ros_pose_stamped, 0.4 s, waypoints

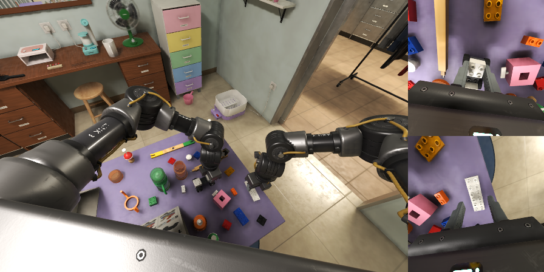R 404 -170 56, 0 0 -100, 46 -89 0, 50. L 420 34 47, 0 0 -100, -81 -58 0, 31. Base. Camera 123 12 749, 60 10 -80, 16 -99 0
right_pose: {position: {x: 0.4035, y: -0.1699, z: 0.0564}, orientation: {x: 0.972, y: 0.235, z: 0.001, w: 0.001}}
right_gripper: {position: 0.0500}
left_pose: {position: {x: 0.4202, y: 0.0338, z: 0.0472}, orientation: {x: 0.890, y: -0.457, z: 0.000, w: 0.001}}
left_gripper: {position: 0.0309}
base: {forward: 0.0000, left: 0.0000, turn_left: 0.000}

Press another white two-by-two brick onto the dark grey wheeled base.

right_pose: {position: {x: 0.4039, y: -0.1699, z: 0.0561}, orientation: {x: 0.972, y: 0.235, z: 0.000, w: 0.001}}
left_pose: {position: {x: 0.4202, y: 0.0341, z: 0.0462}, orientation: {x: 0.890, y: -0.457, z: -0.001, w: 0.001}}
left_gripper: {position: 0.0459}
base: {forward: 0.0000, left: 0.0000, turn_left: -0.001}
